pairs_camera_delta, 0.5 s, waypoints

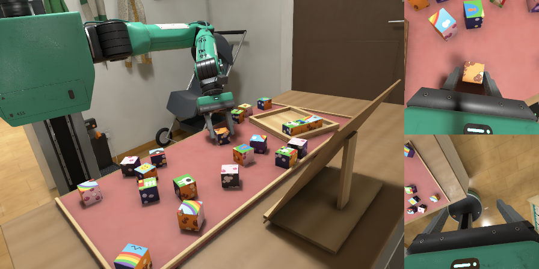R -492 -54 385, 11 91 41, -88 27 -38, 110. L 62 -4 852, 21 97 -12, -97 19 -15, 52. Base. Camera 385, -11 -91 -41

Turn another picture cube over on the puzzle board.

R: position x=+0 y=+1 z=-1 rotation rx=+0.0 ry=+0.0 rz=-0.1 | L: position x=+2 y=-5 z=-12 rotation rx=+30.3 ry=-5.5 rz=+4.5 | base forward=+0 left=+0 turn_left=+0.0
